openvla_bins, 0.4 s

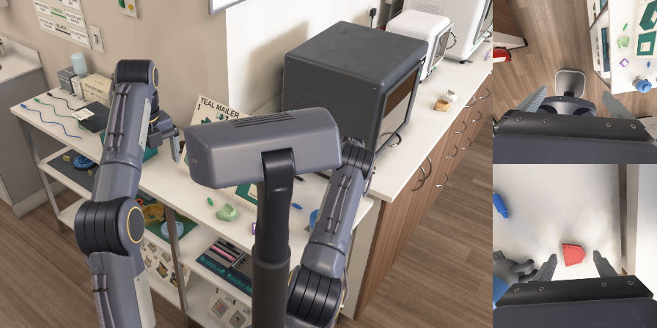R 333 125 1536, 1 79 61, 72 -43 55, 70. L -215 4 1010, 1 79 61, 80 -37 47, 110. Base. Camera 1937, -1 -79 -62

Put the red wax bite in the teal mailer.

127 140 138 129 128 128 162 128 128 128 128 128 128 255 128 128 128
